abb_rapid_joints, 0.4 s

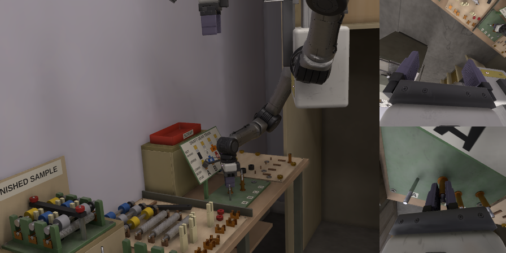R joints 23 27 -65 100 33 -86 46, 359 -106 56, 0 0 -100, 26 -96 0, 14. L joints 12 125 12 104 130 -103 19, 327 461 729, 0 0 -100, 0 -100 0, 94. Torso joints 498. Base. Camera 173 1678 756, 18 -95 -23, -98 -17 -7
T_ROB_R: MoveAbsJ [23.3,27.4,-64.9,100.3,32.8,-86.4,45.8], vmax, fine, tool0;
T_ROB_R: g_MoveTo 14.3;
T_ROB_L: MoveAbsJ [12.3,124.9,11.6,103.9,130.4,-103.0,18.5], vmax, fine, tool0;
T_ROB_L: g_MoveTo 94.0;
Set_torso [498.4];
Set_base [0.0,0.0,0.0];

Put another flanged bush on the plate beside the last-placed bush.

T_ROB_R: MoveAbsJ [22.9,27.1,-65.1,99.1,32.1,-85.1,45.7], vmax, fine, tool0;
T_ROB_R: g_MoveTo 28.3;
